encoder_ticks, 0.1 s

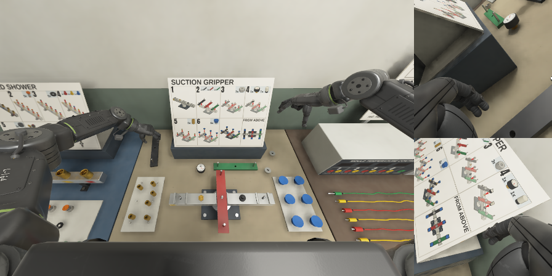R joints 76 76 -71 103 97 -60 -15, 513 -324 282, 0 0 -100, 77 64 0, 81, tips 13 -11 103, 20 89 104, 5 90 105, -9 34 56, -18 33 50. L joints 76 46 -107 57 140 -55 -93, 561 289 66, 1 0 -100, -16 99 0, 49, tips 12 -8 105, 20 -70 105, 6 -70 106, -8 -33 56, -18 -33 50. Torso joints 806. Base. Head 0 52. Camera 129 -1 649, 61 0 -79, 0 -100 0
2915,2910,1236,3224,3152,1369,1878,81,13,-11,103,20,89,104,5,90,105,-9,34,56,-18,33,50,2909,2566,829,2698,3637,1421,990,49,12,-8,105,20,-70,105,6,-70,106,-8,-33,56,-18,-33,50,806,0,0,2048,2047,2641

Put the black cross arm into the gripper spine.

2915,2909,1236,3223,3152,1369,1877,81,13,-10,103,20,89,104,5,90,105,-9,34,56,-18,33,51,2872,2555,838,2683,3640,1438,977,50,12,-8,105,20,-70,105,6,-70,106,-8,-34,55,-17,-33,50,806,0,0,2048,2048,2639
